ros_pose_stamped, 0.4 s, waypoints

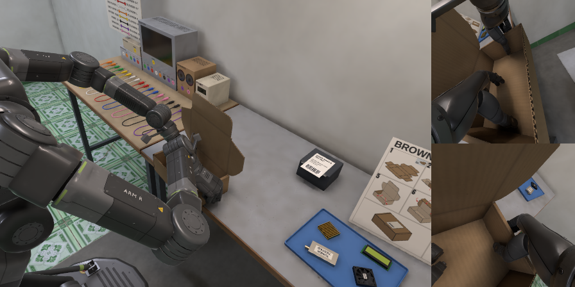R 444 -225 822, 3 7 -100, 46 -89 -5, 7, tips 24 31 122, 23 58 123, 6 48 122, -11 43 56, -22 42 51. L 470 -59 815, 1 -2 -100, -33 94 -2, 91, tips 16 8 124, 24 -97 126, 5 -99 124, -10 -40 65, -21 -40 58. Base. Camera -13 -678 1555, 57 55 -61, 72 -69 6
right_pose: {position: {x: 0.4445, y: -0.2249, z: 0.8221}, orientation: {x: -0.971, y: -0.236, z: -0.022, w: 0.029}}
right_gripper: {position: 0.0070}
right_thumb: {thumb_x: 0.0241, thumb_y: 0.0308, thumb_z: 0.1222}
right_index: {index_x: 0.0226, index_y: 0.0576, index_z: 0.1229}
right_middle: {middle_x: 0.0058, middle_y: 0.0480, middle_z: 0.1220}
right_ring: {ring_x: -0.0105, ring_y: 0.0427, ring_z: 0.0559}
right_little: {little_x: -0.0222, little_y: 0.0417, little_z: 0.0507}
left_pose: {position: {x: 0.4696, y: -0.0591, z: 0.8153}, orientation: {x: -0.167, y: 0.986, z: -0.009, w: 0.004}}
left_gripper: {position: 0.0914}
left_thumb: {thumb_x: 0.0157, thumb_y: 0.0084, thumb_z: 0.1235}
left_index: {index_x: 0.0236, index_y: -0.0972, index_z: 0.1259}
left_middle: {middle_x: 0.0055, middle_y: -0.0987, middle_z: 0.1242}
left_ring: {ring_x: -0.0098, ring_y: -0.0402, ring_z: 0.0648}
left_little: {little_x: -0.0213, little_y: -0.0396, little_z: 0.0585}
base: {forward: 0.0000, left: 0.0000, turn_left: 0.000}

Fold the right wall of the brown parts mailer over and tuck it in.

right_pose: {position: {x: 0.4466, y: -0.2203, z: 0.8260}, orientation: {x: -0.970, y: -0.238, z: -0.024, w: 0.031}}
right_gripper: {position: 0.0382}
right_thumb: {thumb_x: 0.0164, thumb_y: 0.0223, thumb_z: 0.1236}
right_index: {index_x: 0.0234, index_y: 0.0766, index_z: 0.1249}
right_middle: {middle_x: 0.0059, middle_y: 0.0716, middle_z: 0.1248}
right_ring: {ring_x: -0.0105, ring_y: 0.0404, ring_z: 0.0622}
right_little: {little_x: -0.0212, little_y: 0.0393, little_z: 0.0549}
left_pose: {position: {x: 0.4665, y: -0.0555, z: 0.8036}, orientation: {x: -0.164, y: 0.986, z: -0.004, w: 0.000}}
left_gripper: {position: 0.0760}
left_thumb: {thumb_x: 0.0148, thumb_y: 0.0041, thumb_z: 0.1244}
left_index: {index_x: 0.0236, index_y: -0.0967, index_z: 0.1259}
left_middle: {middle_x: 0.0061, middle_y: -0.0978, middle_z: 0.1254}
left_ring: {ring_x: -0.0098, ring_y: -0.0402, ring_z: 0.0650}
left_little: {little_x: -0.0211, little_y: -0.0396, little_z: 0.0585}
base: {forward: -0.0001, left: 0.0000, turn_left: 0.000}
